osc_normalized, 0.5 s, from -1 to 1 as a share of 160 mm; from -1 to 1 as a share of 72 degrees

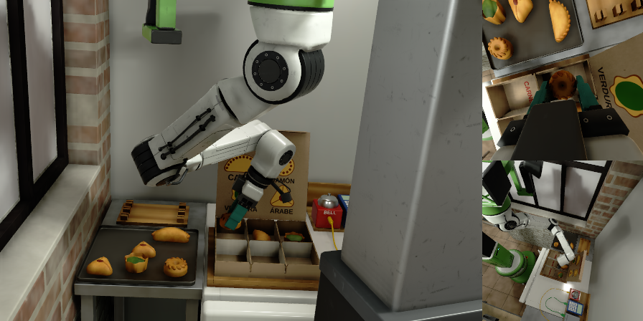R 704 -59 86, 17 41 -90, 93 -36 1, 52. Base. Camera -514 373 696, 89 -32 -33, -32 -95 7

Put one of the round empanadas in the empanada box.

[0.002, -0.001, -0.184, 0.000, 0.000, 0.000, -0.03, 0.000, 0.000, 0.000]
